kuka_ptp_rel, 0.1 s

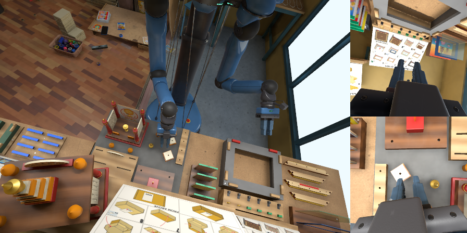R joints -24 17 101 -6 -89 12, 588 -15 910, 48 9 -87, 19 -98 0, 21. L joints 46 -1 140 27 -85 160, 451 458 1070, 84 22 -50, -25 97 0, 21. Torso joints 662. Base. Camera 887 -8 1822, -47 1 -89, -22 97 13

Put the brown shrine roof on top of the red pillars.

R: PTP_REL {A1 0.70, A2 2.74, A3 -3.64, A4 -0.63, A5 1.66, A6 0.87}
L: GRIP(20.3)
